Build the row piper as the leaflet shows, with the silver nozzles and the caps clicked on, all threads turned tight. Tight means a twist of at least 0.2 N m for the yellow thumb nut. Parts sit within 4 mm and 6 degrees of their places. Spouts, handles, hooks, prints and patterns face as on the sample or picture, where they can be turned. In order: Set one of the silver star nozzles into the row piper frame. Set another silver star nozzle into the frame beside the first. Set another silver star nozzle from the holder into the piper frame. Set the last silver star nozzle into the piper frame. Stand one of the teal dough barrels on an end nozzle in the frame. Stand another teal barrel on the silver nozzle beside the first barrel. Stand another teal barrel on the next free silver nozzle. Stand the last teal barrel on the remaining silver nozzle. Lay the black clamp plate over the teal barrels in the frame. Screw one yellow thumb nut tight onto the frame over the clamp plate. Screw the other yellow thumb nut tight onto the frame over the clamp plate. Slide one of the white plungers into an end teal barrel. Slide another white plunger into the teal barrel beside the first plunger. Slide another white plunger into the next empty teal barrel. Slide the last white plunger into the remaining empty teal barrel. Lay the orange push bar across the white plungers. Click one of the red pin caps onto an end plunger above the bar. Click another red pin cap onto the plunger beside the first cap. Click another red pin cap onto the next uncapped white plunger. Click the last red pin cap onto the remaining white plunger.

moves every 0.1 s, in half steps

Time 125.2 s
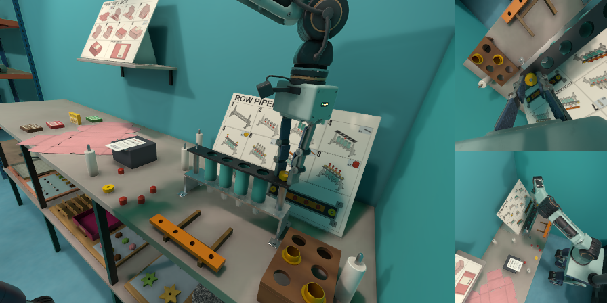C522 R537550346500600500457500590027e453452354

hold
hold
hold
R501498498500470500511
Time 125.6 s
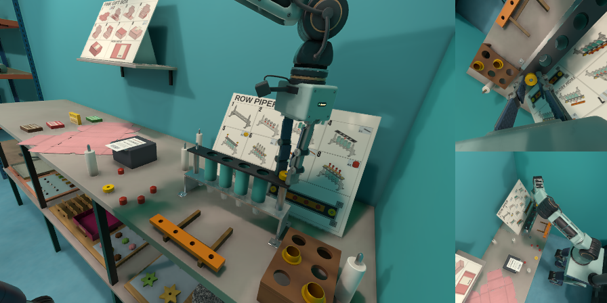C522 R537550346500600500464500593027e453453354

R501498498500440500500
R500498500500420500500
R499502502500408500500
R499502502500402500500
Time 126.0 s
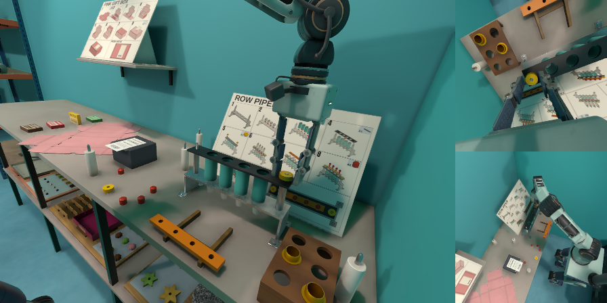C522 R537550346500600500419500559038e454449350

R498500499500402500500
R500498500500402500500
R500500500500402500500e503488481
R502500501500402500500
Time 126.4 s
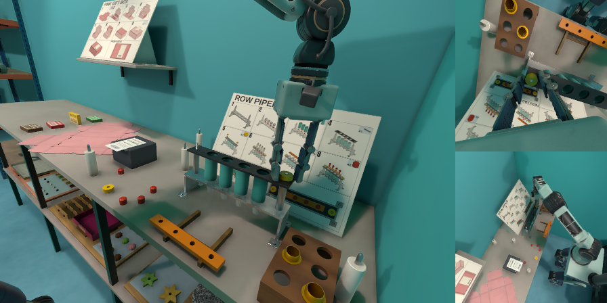C522 R537549346500600500401500489038e455446345

R499500502500402500500
R500500500500404500500
R498500499500404500500
R500500500500402500500
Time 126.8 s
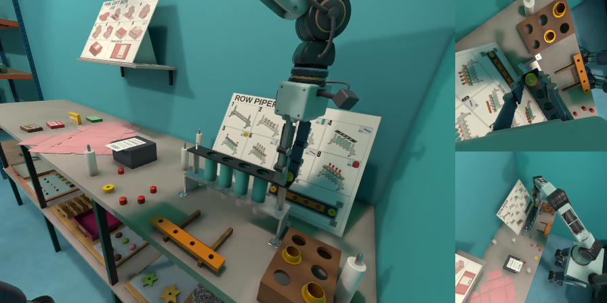C522 R537550346500600500434500425038e457443340

R501500498500402500500
R501500498500402500500
R500500500498404499500
R499498502498404499500
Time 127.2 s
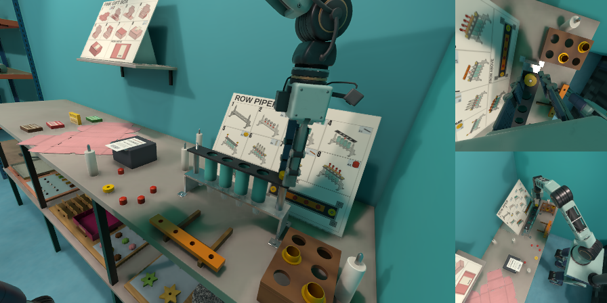C522 R537550346500600500502500400039e458441334

R500500500500404500500
R501500498500416500500
R500500500500436500479
R499500502500488500500
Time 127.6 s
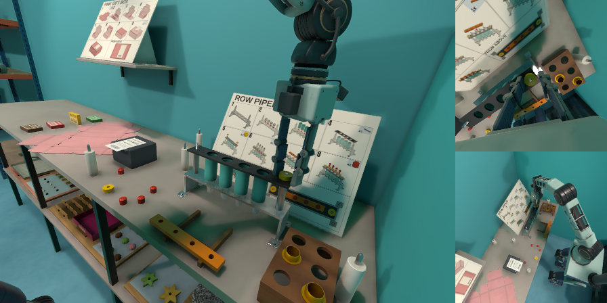C522 R537550346500600500561500420038e460439330

R500500500500544500500
R501500498500578500500
R503500499500594500500
R503500499500598500500
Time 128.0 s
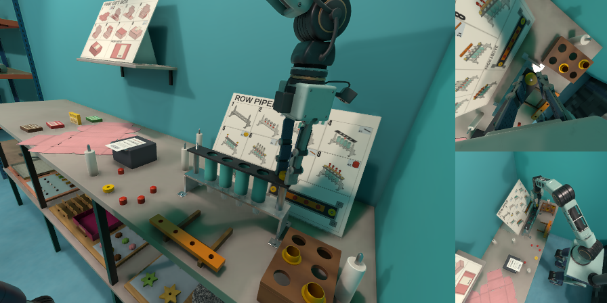C522 R536550346500600500517500401028e459440333

R503498499500596500500e490510531
R501498498500574500500
R500500500500472500500
hold
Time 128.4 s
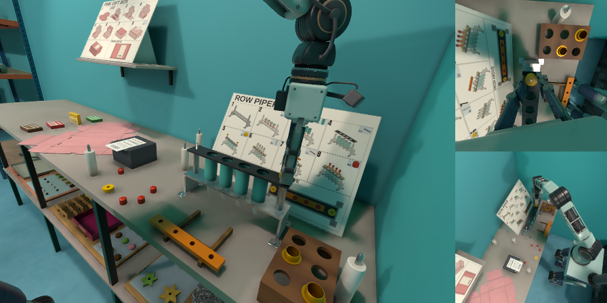C522 R537550346500600500483500401027e458442336

hold
hold
hold
R500500500500504500500
R500500500500510500500
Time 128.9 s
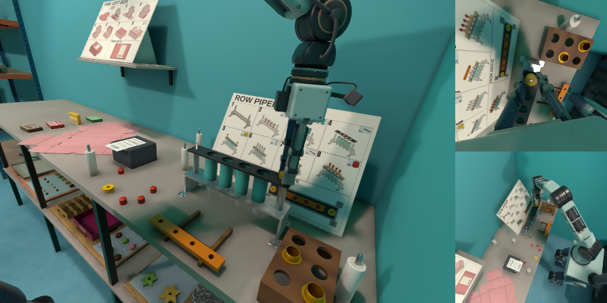C522 R537550346500600500492500400027e458441336

R500500500500516500500
R500500500500516500500
hold
R500500500500506500500
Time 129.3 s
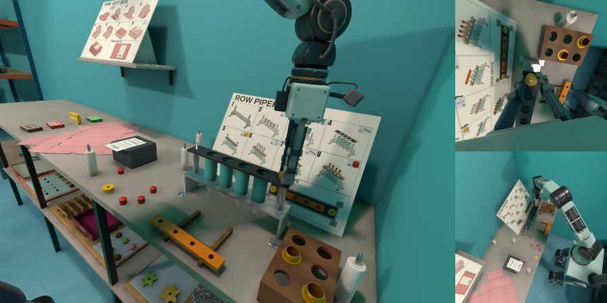C522 R537550346500600500485500401027e458442336

hold
hold
R500500500500504500513
hold
hold
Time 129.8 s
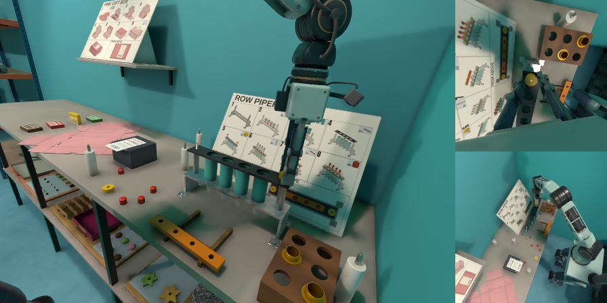C522 R537550346500600500483500401036e458442336

hold
R500490500500502500504
R498472499
R489454503500502500500
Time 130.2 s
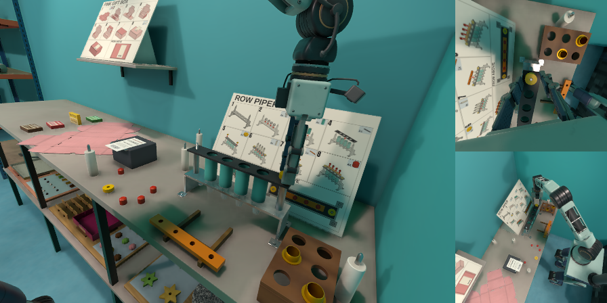C522 R537547346500600500482500402044e457440336

R471446507500504500500
R446456512500506500500
R420476518500508500500
R404498523500510500500
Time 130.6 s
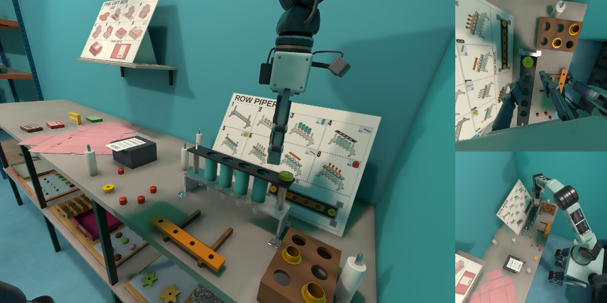C522 R526538349500600500478500402044e447431335

R398514525499510502500
R399524523499510502500
R402528522499510502500
R401530524501510503500
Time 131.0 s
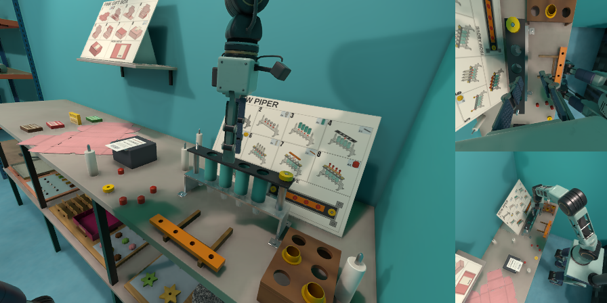C522 R504542354500600500471500404044e433423335

R400530525502510501500
R401530524500508500500
R404530523499508502500
R404530523499510502500
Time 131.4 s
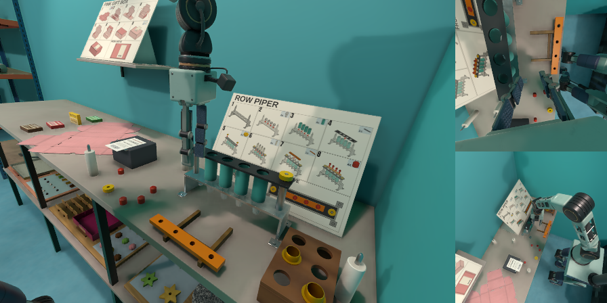C522 R482549359501600500464500407044e422418335

R401530524501510503500
R398530525501510503500
R401530524500510500500
R401532524500508500500
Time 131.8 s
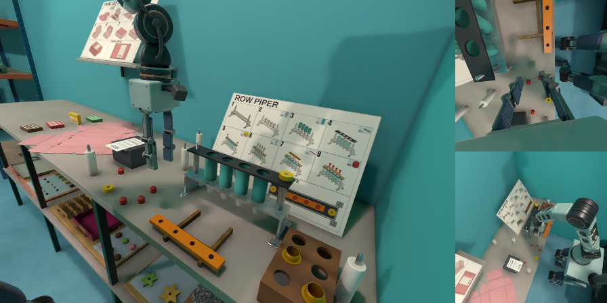C522 R463555364500600500458500409044e413416336

R402530522501508503500
R401530524501510503500
R403532525500510500500
R405536524500510500500
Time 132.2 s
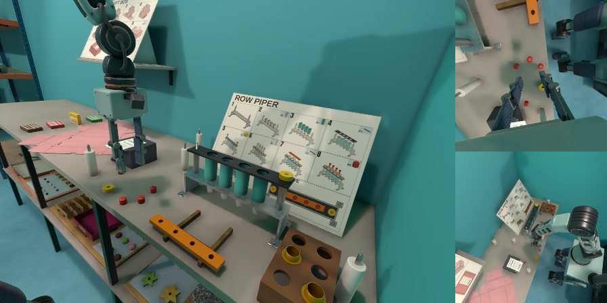C522 R441562369501600500451500413044e405417339

R409542521501508503500
R427546517501508503500
R450546512502506501500
R471536507502504501500
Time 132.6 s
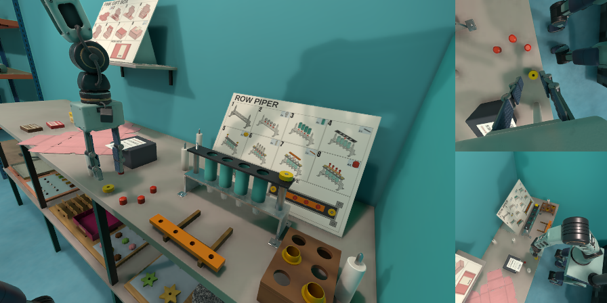C522 R422573373501600500445500416044e400421347

R487524502
R497514501
R500508500
R499504502500502500500
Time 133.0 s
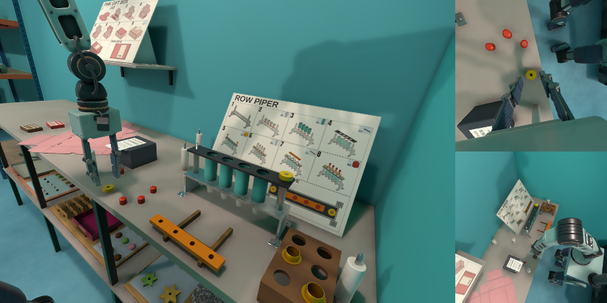C522 R421577374500600500445500417044e402423351

hold
hold
hold
hold
hold
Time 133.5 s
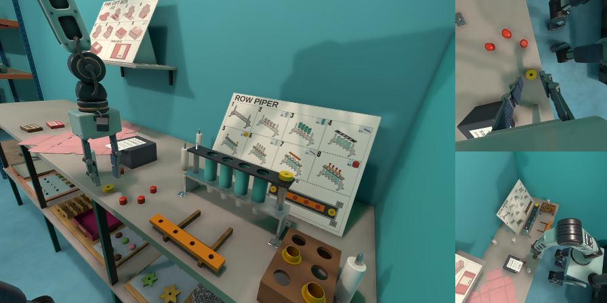C522 R420577374500600500444500417044e401424351

R503514499
R504526497
R501530498
R501528498
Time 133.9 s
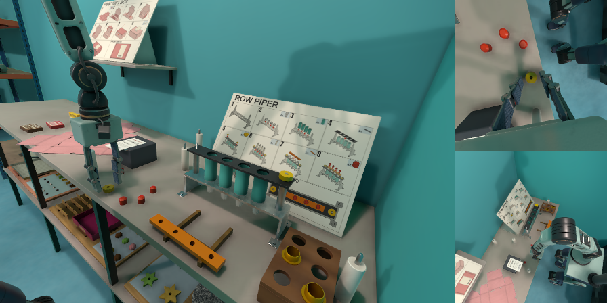C522 R421582374500600500444500417044e405427354

R500520500
R500512500
R500506500
R500504500
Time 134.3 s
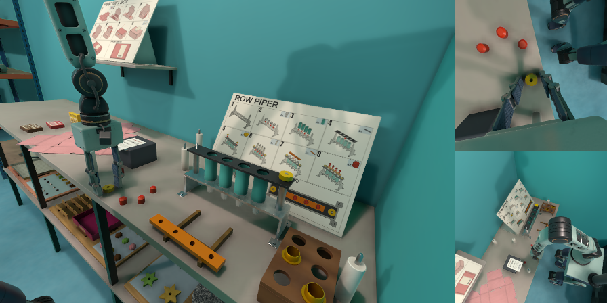C522 R421585374500600500444500417044e408429357

hold
hold
R500500500500500500473
hold
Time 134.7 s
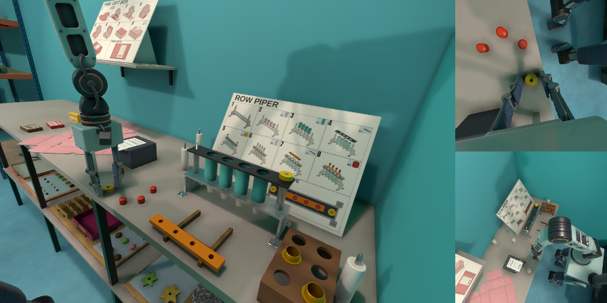C522 R421585374500600500444500417040e408429357

hold
hold
hold
hold
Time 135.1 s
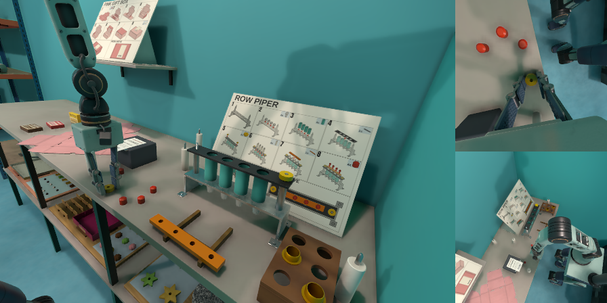C522 R421585374500600500444500417028e408429357

hold
hold
R500496500
R504482500
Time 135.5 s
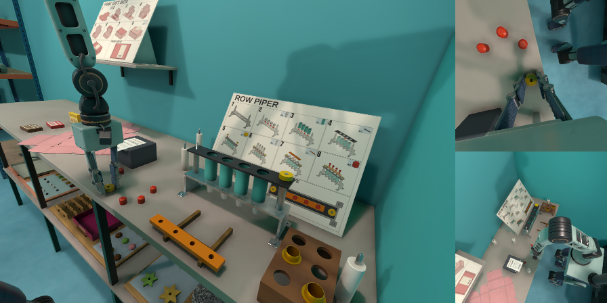C522 R421584374500600500444500417028e408429357

R513466500
R534450505
R557440508
R576438511
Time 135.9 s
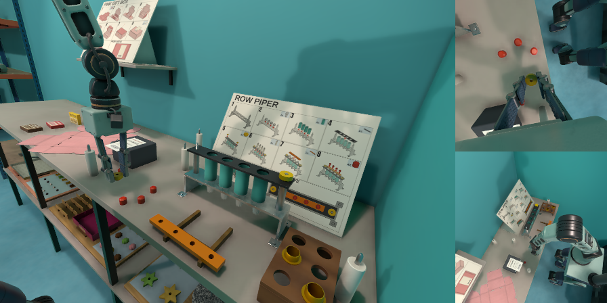C522 R428574374500600500444500417028e405423350

R585440512
R586442513
R588442514
R588442514
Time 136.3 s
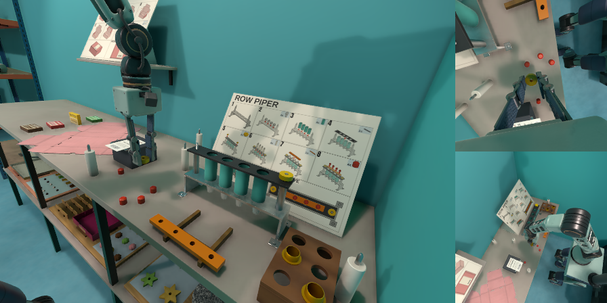C522 R449560378500600500444500417028e408420344

R589442512
R586444513
R584444513
R585446512
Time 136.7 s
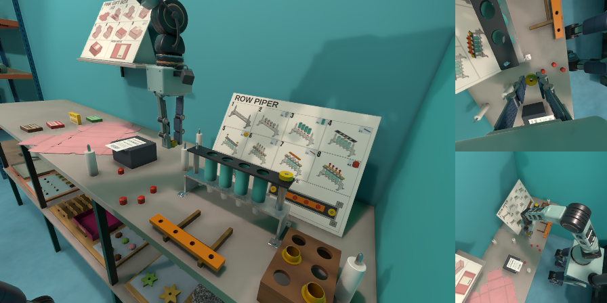C522 R468547380500600500444500417028e413419342

R580452511
R568470509
R553486508
R529502505
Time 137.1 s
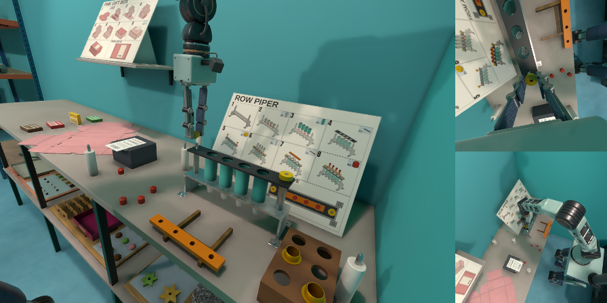C522 R482541382500600500444500417028e419422344

R514510503
R504510502
R499506502
hold
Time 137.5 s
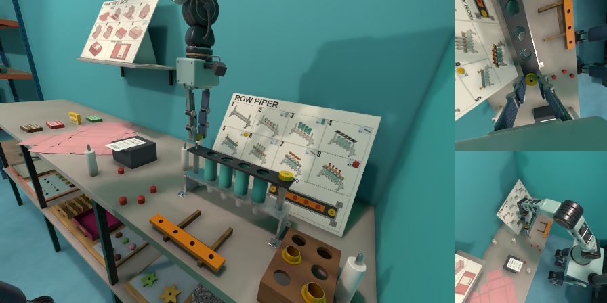C522 R483543382500600500444500417028e420423345

R498502499
hold
R500500500
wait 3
R501504498
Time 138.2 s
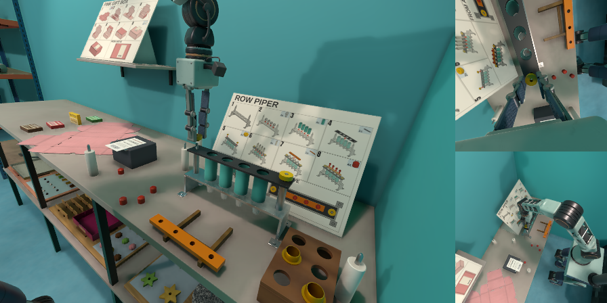C522 R483543382500600500444500417028e420423345

R501510498
R499512497
R501510498
R500508500
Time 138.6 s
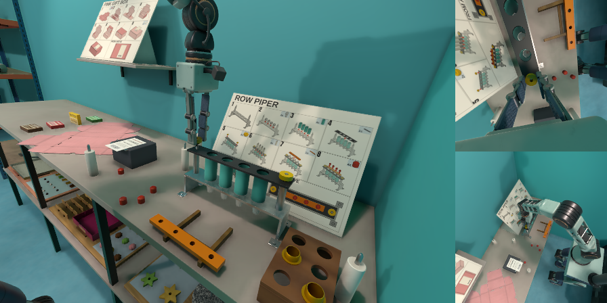C522 R483545382500600500444500417028e421424346

R500510500
R500510500
R500508500
R500508500
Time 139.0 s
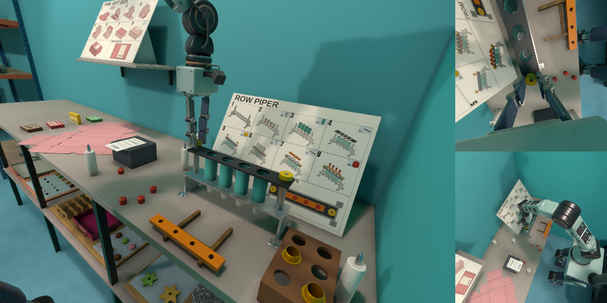C522 R483548382500600500444501417028e421425347

R498508499
R498506499
R500500500
hold
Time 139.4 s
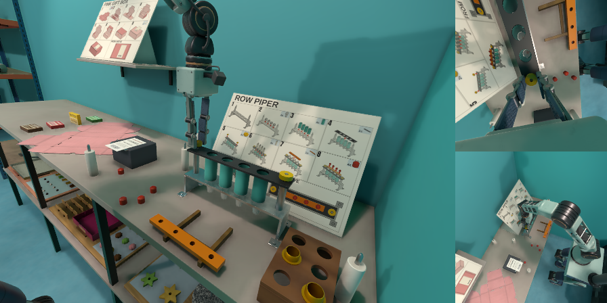C522 R483548382500600500444500417028e421425347

hold
hold
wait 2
R498500499499528502500
R498500499499558502500
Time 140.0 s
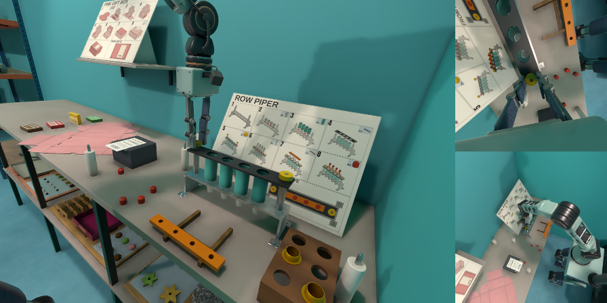C522 R483548382500600500432500427028e421425348

R498500499500578500500
R500500500500592500500
R500500500499598502500
R500500500499598502500
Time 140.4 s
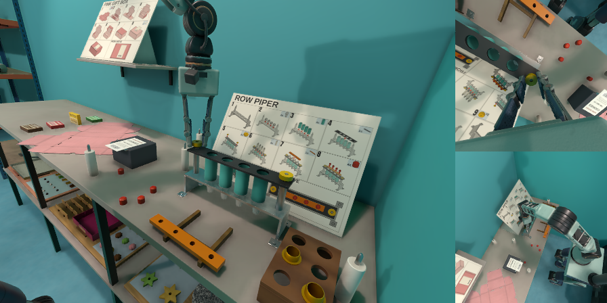C522 R483548382500600500401500487028e417427352

R500500500501598503500
R500500500501596503500
R502500501499596502500
R502500501499596502500
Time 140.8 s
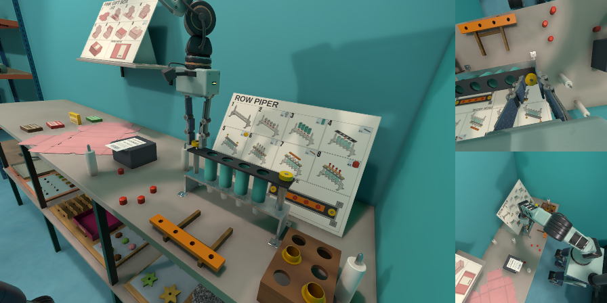C522 R483548382500600500417500556028e413430357

R502500501500586500500
R502500501500572500500
R503500499502542501500
hold
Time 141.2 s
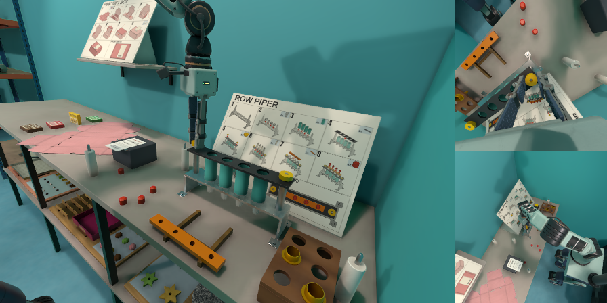C522 R482548382500600500449500586028e409433361

hold
R503500499500468500511
R503500499500436500500
R503502499502414501500
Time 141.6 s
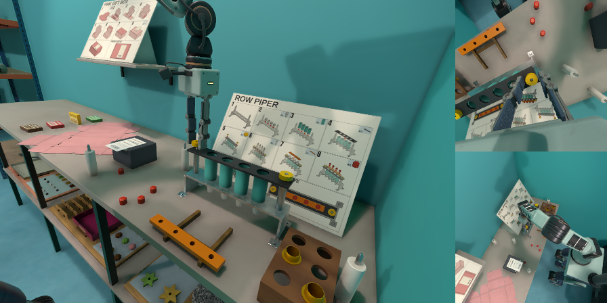C522 R483548382500600499425501566039e411432360

R500500500502400501500
R498500499500396500500
R500500500501396498500
R500500500500398500500
